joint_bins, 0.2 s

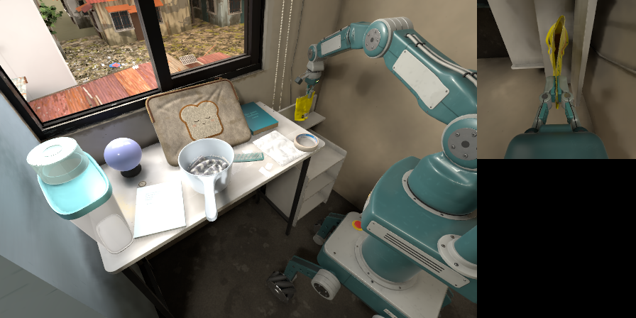R joints 30 69 51 0 60 -112, 614 -339 759, 1 0 -100, 99 -14 1, 2. Base. Camera 114 618 1311, 53 -50 -69, -70 -72 -2

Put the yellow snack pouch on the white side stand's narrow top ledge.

128 131 128 128 125 128 1 128 128 128
